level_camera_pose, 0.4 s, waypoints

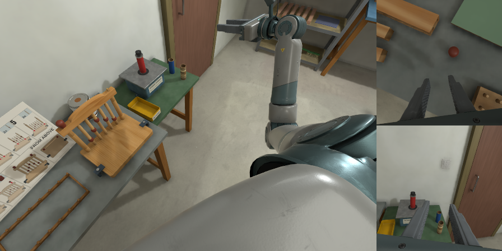R 147 350 726, -64 30 71, 75 0 67, 44. L -722 756 -293, -34 94 1, 5 0 100, 42. Base. Camera 806, 0 83 56, 100 0 0
R537587431436530571575500567044 L319689177466594501505500600042 B500500500

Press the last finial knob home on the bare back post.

R537587431436530571574500567044 L306683186466594502505500600041
